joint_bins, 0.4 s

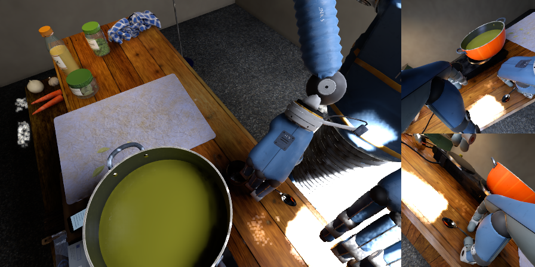R joints 126 9 46 106 -117 -43 97, 698 24 2, 12 -4 -99, 96 27 10, 6, tips 30 52 175, 32 99 178, 11 70 119, -18 64 107. L joints 152 35 39 116 -85 -50 71, 642 215 190, 0 0 -100, -100 0 0, 154, tips 27 17 196, 37 -167 198, 7 -168 200, -22 -169 194. Torso joints 282. Camera 958 172 649, -24 -52 -82, -87 50 -6

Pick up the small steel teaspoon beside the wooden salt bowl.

129 127 127 129 127 128 130 12 128 128 128 128 128 128 128 128 128 128 128 128 128 128 128 128 128 128 128 255 128 128 128 128 128 128 128 128 128 128 128 128 128
